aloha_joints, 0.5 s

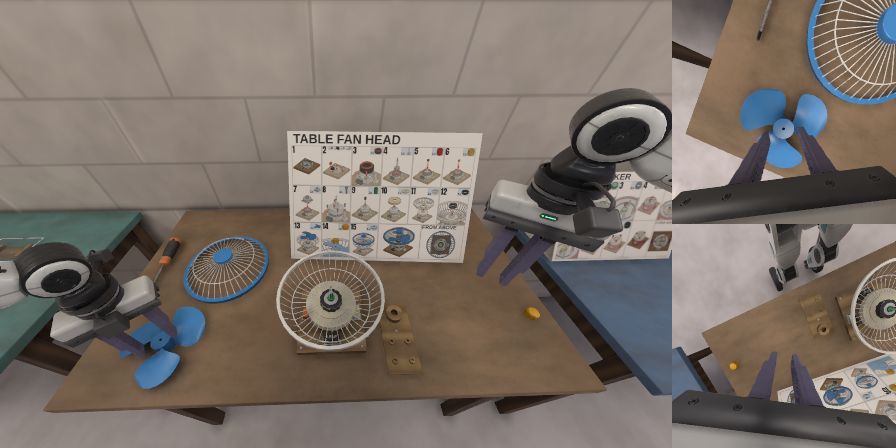R joints 81 66 -66 119 94 -105 86, 380 -300 229, 0 0 -100, 55 84 0, 26. L joints 89 80 -111 117 80 -71 -108, 354 385 52, 0 0 -100, 56 -83 0, 52. Torso joints 397. Base. Camera 153 -3 572, 73 -3 -68, -4 -100 0
[1.553, 1.399, -1.935, 2.034, 1.392, -1.235, -1.878, 0.40, 1.409, 1.160, -1.153, 2.085, 1.648, -1.839, 1.500, 0.20, 0.397, 0.000, 0.000, 0.000]

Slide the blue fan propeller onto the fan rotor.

[1.558, 1.374, -1.998, 2.010, 1.371, -1.178, -1.875, 0.40, 1.407, 1.160, -1.153, 2.086, 1.647, -1.838, 1.500, 0.20, 0.398, 0.000, 0.000, 0.000]
